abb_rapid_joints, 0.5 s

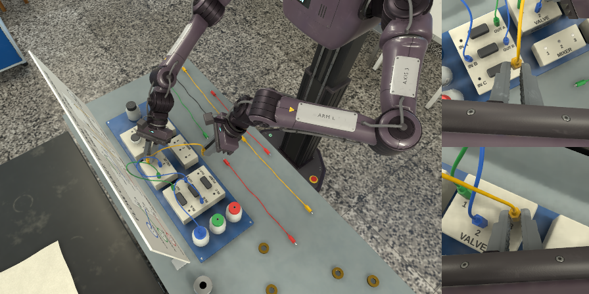R joints 46 16 -56 47 -28 -19 48, 697 -83 75, 56 32 -76, 50 -86 0, 13. L joints 61 42 -74 101 -55 -31 99, 559 83 219, 46 -27 -84, -50 -86 0, 11. Torso joints 920. Base. Camera 831 504 1046, -32 -42 -85, -81 59 1
T_ROB_R: MoveAbsJ [45.6,16.1,-56.1,46.9,-28.2,-18.9,48.3], vmax, fine, tool0;
T_ROB_R: g_MoveTo 12.7;
T_ROB_L: MoveAbsJ [60.8,42.1,-73.8,100.6,-54.8,-31.5,99.1], vmax, fine, tool0;
T_ROB_L: g_MoveTo 11.0;
Set_torso [920.4];
Set_base [0.0,0.0,0.0];

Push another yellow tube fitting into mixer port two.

T_ROB_R: MoveAbsJ [46.0,15.9,-55.9,46.6,-29.4,-19.8,48.6], vmax, fine, tool0;
T_ROB_R: g_MoveTo 0.0;
T_ROB_L: MoveAbsJ [60.9,42.1,-73.8,100.6,-55.0,-31.4,99.2], vmax, fine, tool0;
T_ROB_L: g_MoveTo 1.1;
Set_base [0.1,0.1,0.0];
